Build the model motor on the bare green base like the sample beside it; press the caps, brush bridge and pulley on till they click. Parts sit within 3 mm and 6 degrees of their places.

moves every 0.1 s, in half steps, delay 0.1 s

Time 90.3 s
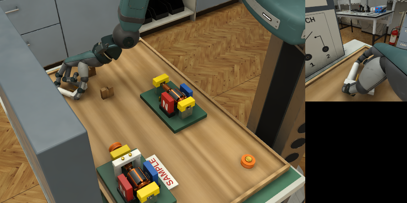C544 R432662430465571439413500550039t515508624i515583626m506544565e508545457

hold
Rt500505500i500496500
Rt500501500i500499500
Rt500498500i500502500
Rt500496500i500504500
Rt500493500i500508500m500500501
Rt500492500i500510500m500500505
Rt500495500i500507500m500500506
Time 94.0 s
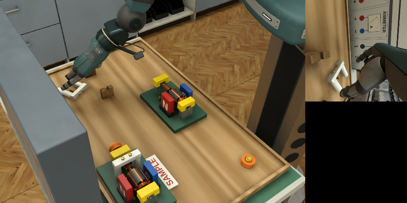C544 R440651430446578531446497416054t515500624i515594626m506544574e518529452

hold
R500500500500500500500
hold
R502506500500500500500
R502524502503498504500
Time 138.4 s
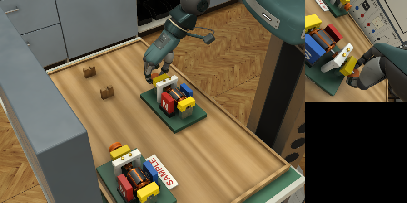C544 R497652432493599511417500444013t513527624i515567625m507544564e533512451

R510500486498500498500t503520494
R508500490
R506500491500498500500
R507500493i502489497
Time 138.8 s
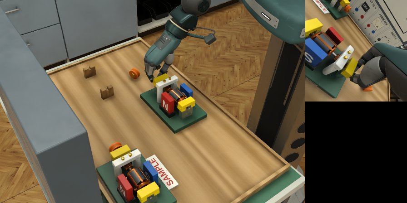C544 R497652431494599509417499444000t513539621i516556622m507545563e534512450

R505500495t504511496i502488496
hold
Rt504513496i503486495
hold
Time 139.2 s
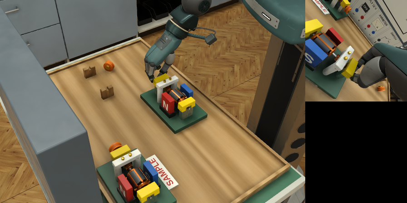C544 R498652431493599509417499444000t513539622i516557623m507545563e534512450

hold
hold
Rt503514495i502485494
hold
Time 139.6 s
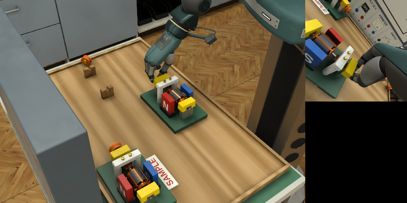C544 R497652431493599509417499444000t513539622i517557623m507545563e534512450

hold
hold
hold
hold
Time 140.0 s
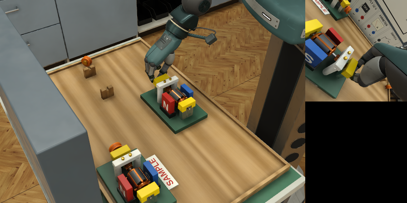C544 R498652430493599509417499444000t513540622i516556623m507545563e534512450

hold
R504502497t502507498i501492498
R502502500t499500500i500499500
R502502502502498502500t500498500i500502500
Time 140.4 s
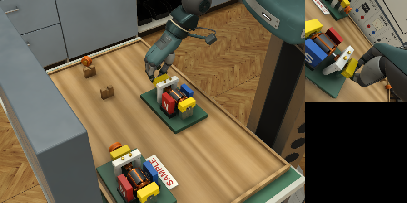C544 R498652430493599509417499444000t513540622i516557624m507545563e534512450

R499502504t500496500i500504500
R492502514504500501500t501486500i500511500m500500502
R484500525507500503500t502477501i500521501m500498506
R477490533507500503500t501482501i499517501m500499504
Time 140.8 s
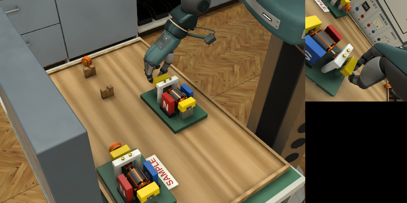C544 R497652432493599510417500444003t513535623i516561624m507545563e534512451

R474478537507502503500t501489501i499509501m500500506
R478472536507502503500m500500506
R481472530505502503500t501499501
R489482516m500499504
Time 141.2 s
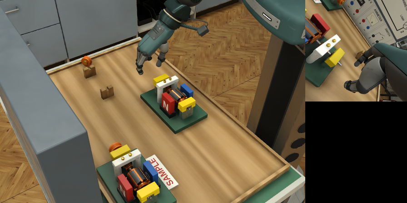C544 R492648440491598515417501445029t515516624i515577625m507544572e535509456

R495492507
hold
hold
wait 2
R485500505513488494500t500503500i500497500
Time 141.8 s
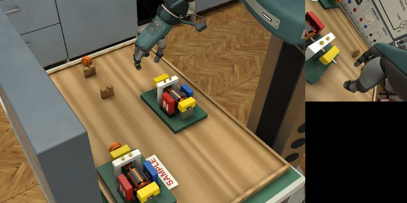C544 R491646441490598516416501445028t515516625i515577625m507543574e537507458

R469500510526472489500t501509499i501491499m500500498
R457498512534462484500t500504500i500496500m499500500
R452498515537456481500t500499500i500501500
R450500517535450479500
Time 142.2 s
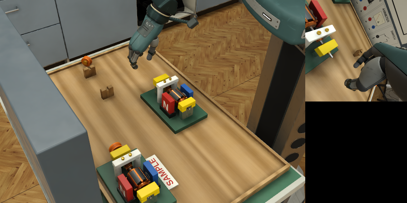C544 R485646443493595531428516433020t516522624i515571625m506543573e536508459

R450500517533448478500
R448500518530448476500
R451500519526448475500
R451500521522446474500
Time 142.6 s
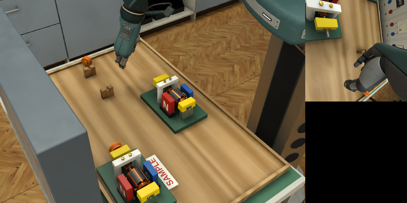C544 R474645448493586550462544419025t515518624i515575625m506543574e531512459

R451500521519444472500
R451500523515444473500
R451500523511444472500
R451500523507444470500
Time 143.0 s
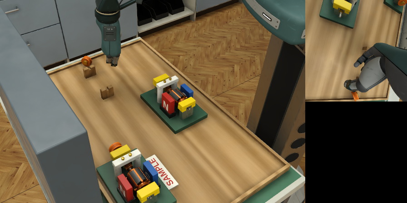C544 R463645453487580558506559420025t515518624i515575625m506543574e523520459

R451502523504444469500
R452502525500444467500
R451502523496444468500
R451504523492444467500
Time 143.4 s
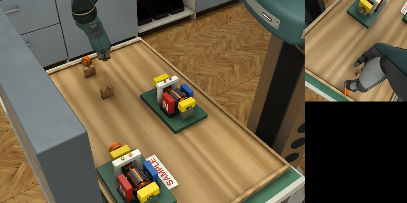C544 R453645458482582554552555434025t515518624i515575625m506543574e513533461

R451506523488448468500
R457512518487456472500
R466516512488466478500
R483512505492482489500
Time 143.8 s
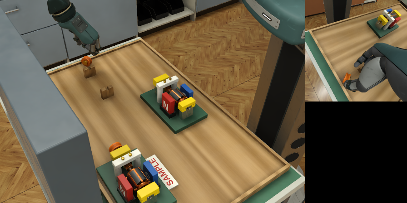C544 R442647463484590540584534457025t515518624i515575625m506543574e504553463

R494504499497494496500
hold
hold
hold
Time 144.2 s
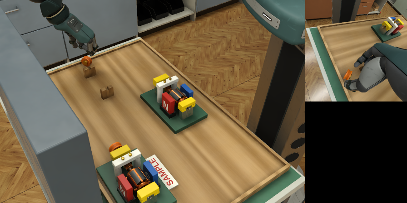C544 R440649464486593535589527463025t515518624i515575625m506543574e502561464

hold
R505514503
R507530507
R505532507500502500500
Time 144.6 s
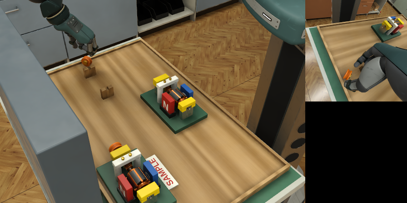C544 R440650464486593535589528463025t515518624i515575625m506543574e502561464

R501526504
R500524500
R500522500
R500522500
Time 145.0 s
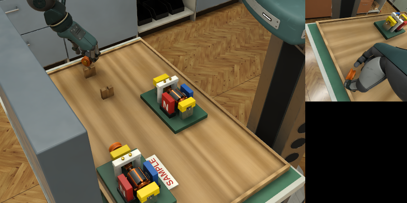C544 R441656464486593535588528462025t515518624i515575625m506543574e502564464

R500520500
R500512500
hold
Rm501501500
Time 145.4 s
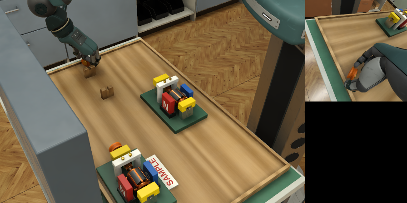C544 R441660464486593535588528462025t515518624i515575625m506543574e501567464

hold
Rt500505500i500495500
hold
Rt500505500
Rt500504500i500495500m500500501
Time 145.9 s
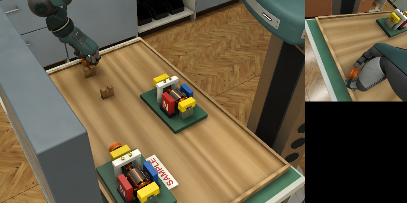C544 R441660465486593535588527462020t515522624i515571625m506544574e501567464

Rt500504500i500495500
Rt500504500
Rt500505500i500495500
Rt500503499i500496499
Rt500507498i501492498m500500497
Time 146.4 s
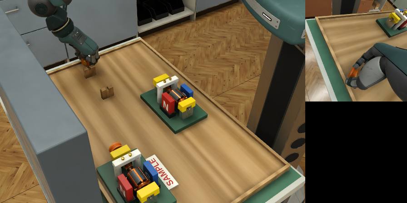C544 R441660465486593535588527462015t515525625i515568626m506543574e501567464

Rt501511497i502489497
Rt501512497m500500497
Rt501509498i501492498m500500497
Rm500500497
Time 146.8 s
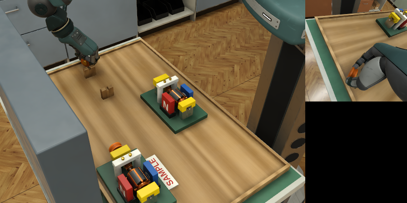C544 R441660464486593535588528462013t515526624i516566625m506543571e501567464

Rt500506499i500494499m500500497
Rt500505499i500495499m500500497
Rm500500497
R500498500m500501498
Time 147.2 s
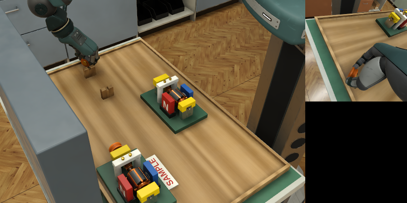C544 R441660464486593535588528462014t515526624i515567625m507543567e501567464

R500496500
R500494500
R502490500
R514484497
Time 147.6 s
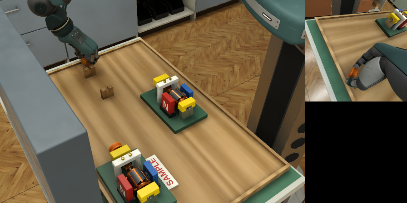C544 R441659464486593535588528462014t515526624i515567625m507544566e502567464

R525478493500502502500
R536476487506512509500
R543480480511526516500
R546484475513538526500t500506499i501494499
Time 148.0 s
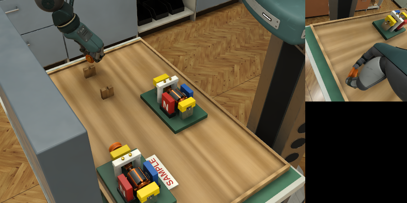C544 R446655463485591538586531460014t515526624i515567625m507544566e504555463

R548486473512546530500t500507499i501493498
R548486473510552531500t500508498i501491498m500500498
R548488473506554531500t501510498i501490497
R546490473501554530500t501511497i501490497m500501498
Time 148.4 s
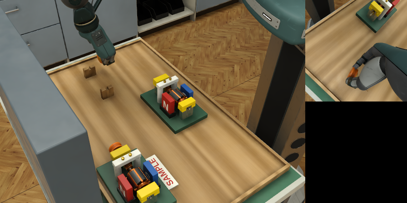C544 R457651456481583553555554436014t515526624i515566625m507544565e511536459

R546490473499554529500t502512497i502488497
R546488473495554527500t501512497i502489497m500501499
R546488473491554528500
R544488474487554527500
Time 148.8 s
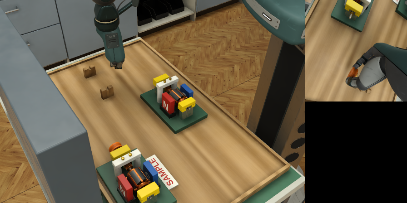C544 R466649451485580558519560422014t515526624i515566625m507545563e521523457

R544488474484554525500
R544488474480554524500
R546488473476552525500
R546488475474552523500
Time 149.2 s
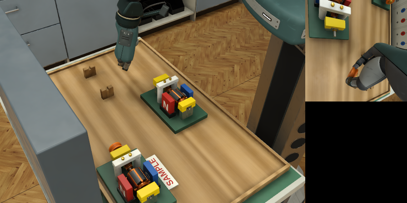C544 R476647446492584553474550417014t515526624i515566625m507545563e530514457

R546488475471550520500
R546490475467548518500
R547492477465548519500
R547496479462546517500
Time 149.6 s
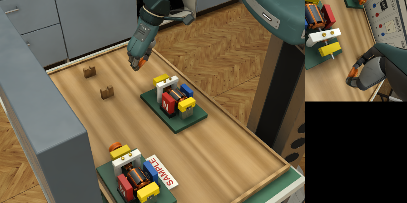C544 R487645439495594534434522428014t515526624i515566625m507545563e538507457

R543504482462542513500
R528524487473528509500
R513538494487512504500
R504528497t501510498i501490498
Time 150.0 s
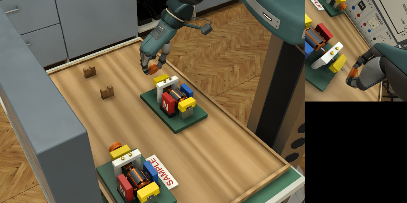C544 R495648435492599513417501444014t515526624i515566625m507545563e538508455

Rt501506499i501494499
R500500500t500505499i500495499m500499501
Rm500499502
hold
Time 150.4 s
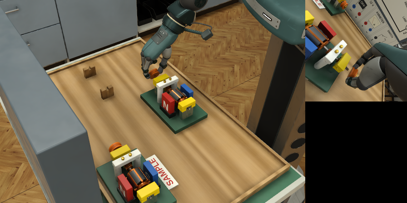C544 R495650435492599512417500445015t515526624i515567625m507545563e535511454

Rm500500502
R500502498
R497508496
R499514496
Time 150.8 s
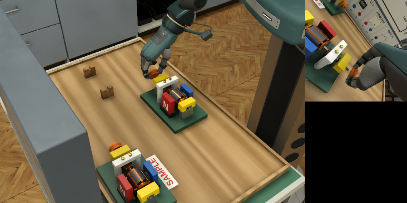C544 R495650435492599512417500445015t515526624i515567625m507544565e534511454

R501516496
R503514495
R505508493498500500500
R505504493
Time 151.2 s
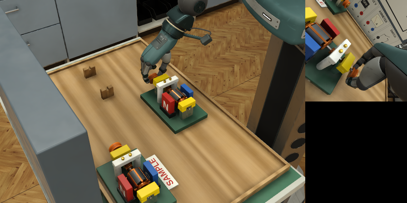C544 R495654434492599511417500444015t515526624i515567625m507544565e532513452

R505502495
R504502497500500498500
hold
R498498500
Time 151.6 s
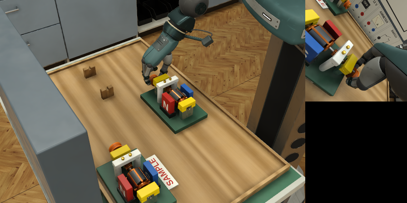C544 R496654433493599511417500444014t514526624i515567625m507544565e532514451

R495496505500500502500
R496492509502500502500
R496488509
R497488507
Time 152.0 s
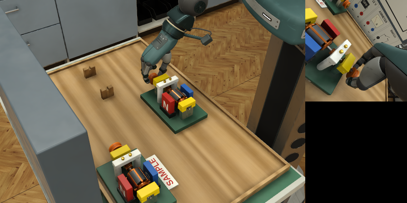C544 R495653434492599512417500444014t515526624i515567625m507544565e532513452

R498490502
hold
hold
hold
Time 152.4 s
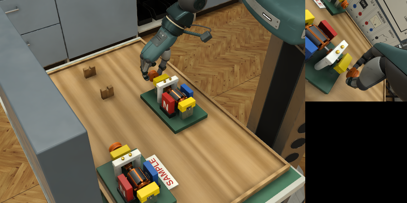C544 R494651434492599512417500445014t515526624i515567625m507544565e534512453

R502498500
R504498499
R504498499
R502498498
hold
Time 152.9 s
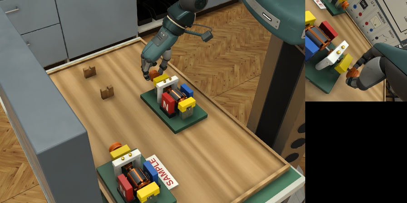C544 R495651434492599512417500444014t515526624i515567625m507544565e534511453

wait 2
R502502498
R504502497498500500500
R503500495
hold
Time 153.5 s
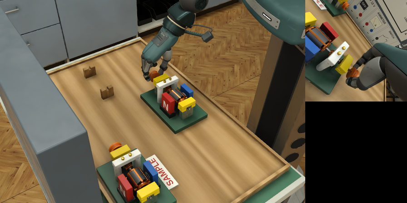C544 R495651434492599511417500444014t515526624i515567625m507544565e534511453

R502500498
R503500495
hold
hold
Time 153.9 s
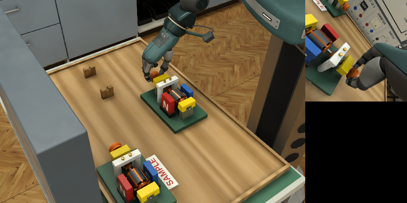C544 R496651433492599511417499444014t515526624i515567625m507544565e534511452

hold
R503500495500500498500t501507499i501493498
R506500491498500498500t502509498i502490498m500500499
R510500488m500500498
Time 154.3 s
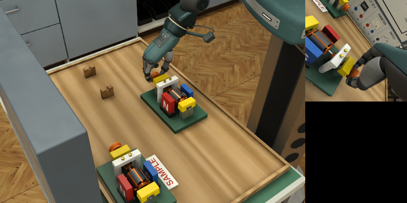C544 R496651432493599510417500444014t515526624i515567625m507545565e534511452

R510500488498498498500t501510498
hold
R503500495t502511498i501488497
Rt503514497i502486496m500501499
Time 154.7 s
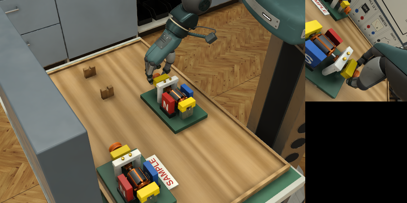C544 R498651430493599509417500444014t514526624i515567626m507544564e535511451

R502500498t504516496i503484495
R502500498500500500500t503513497i502487496
R500500500t501504499i501496499m500499500
R498500502t500499500i500502500m500499501
R497500505t500496500i500504500
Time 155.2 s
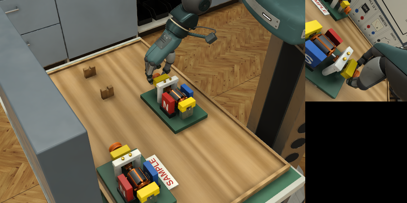C544 R498651430493599509417500444014t513526624i515566625m507545563e535511451

R497500505500500500500t500495500i500505500
Rt501486500i500514500m500499505
R498500502500500500500t501489500i500511500m500500506
Rt501493500m500500506
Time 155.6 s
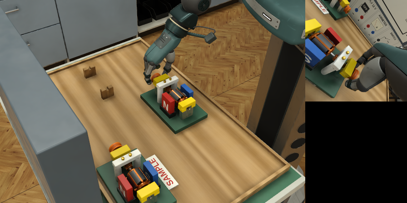C544 R497651431493599509417500444023t514520624i515573625m507544564e535511451

R498496502m500500506
R498474502
R500450500m499500504
R504430499504500491500
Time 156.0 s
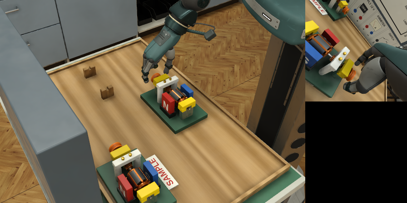C544 R497649431493599510417500444034t514513624i515581625m507544572e537510452

R506422499509500482500
R504428499510500478500
R506440501511500474500
R504454499512500475500
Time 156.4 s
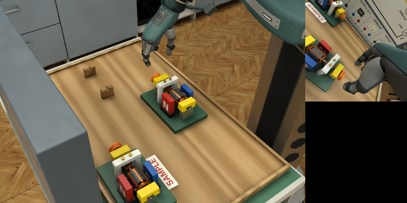C544 R498632431506599515418514444034t514513624i515581625m506544574e552499459

R504468499509500482500
R502484500
R500494500
hold
